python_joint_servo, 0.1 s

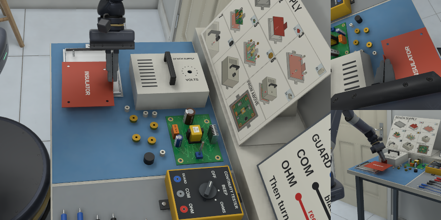R joints -11 35 92 -42 58 -70, 520 -35 70, 16 -55 -82, -96 -27 0, 1. Torso joints 460. Base. Camera 654 -847 886, 1 67 -74, 98 12 13
arm.servo_j([-0.200, 0.605, 1.609, -0.730, 1.012, -1.215])
arm.gripper.move(0.001)
torso.move(0.460)
base.move(0.000, 0.000, 0.000)

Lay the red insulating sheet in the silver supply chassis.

arm.servo_j([-0.316, 0.616, 1.591, -0.694, 1.069, -1.158])
arm.gripper.move(0.000)
